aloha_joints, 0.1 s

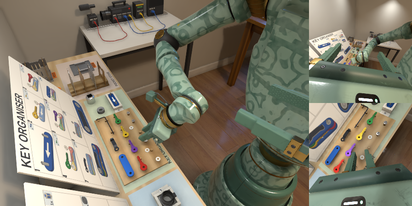R joints 51 39 -81 115 67 -134 -14, 433 -236 49, 43 -44 -79, -71 -70 1, 26. L joints 23 28 -20 143 -120 65 -42, 341 17 354, 21 -97 -7, -97 -21 -12, 110. Torso joints 367. Base. Camera 613 134 577, -37 -63 -69, -87 50 1
[0.395, 0.484, -0.347, 2.489, -2.103, 1.137, -0.731, 1.00, 0.899, 0.676, -1.416, 2.010, 1.170, -2.333, -0.247, 0.23, 0.367, 0.000, 0.000, 0.000]

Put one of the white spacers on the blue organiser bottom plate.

[0.394, 0.483, -0.347, 2.489, -2.102, 1.137, -0.732, 1.00, 0.889, 0.671, -1.426, 2.001, 1.145, -2.315, -0.251, 0.23, 0.367, 0.000, 0.000, 0.000]
